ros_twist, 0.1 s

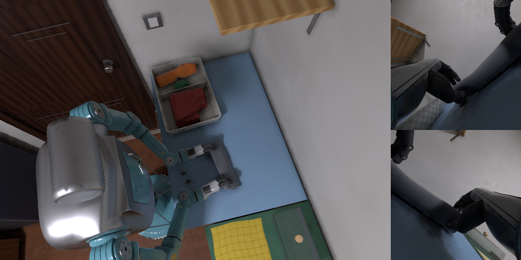R 488 -97 845, 81 0 -58, 58 0 81, 27, tips 14 27 124, 21 70 125, 4 68 125. L 476 88 845, 81 1 -59, -59 -1 -81, 27, tips 15 -26 124, 21 -68 125, 4 -68 125. Base. Camera 363 -256 2044, 5 37 -93, 95 -32 -7

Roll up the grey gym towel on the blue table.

right_twist: {linear: {x: -0.025, y: 0.000, z: 0.009}, angular: {x: 0.00, y: 0.00, z: 0.00}}
right_gripper: {position: 0.014}
right_thumb: {thumb_x: 0.005, thumb_y: 0.054, thumb_z: -0.014}
right_index: {index_x: 0.000, index_y: -0.042, index_z: 0.002}
right_middle: {middle_x: 0.000, middle_y: -0.015, middle_z: -0.005}
left_twist: {linear: {x: -0.022, y: 0.000, z: 0.003}, angular: {x: 0.00, y: 0.00, z: 0.00}}
left_gripper: {position: 0.015}
left_thumb: {thumb_x: 0.001, thumb_y: -0.045, thumb_z: -0.020}
left_index: {index_x: 0.000, index_y: 0.034, index_z: -0.008}
left_middle: {middle_x: -0.002, middle_y: 0.012, middle_z: -0.010}
cmd_vel: {linear: {x: 0.000, y: 0.000}, angular: {z: 0.00}}
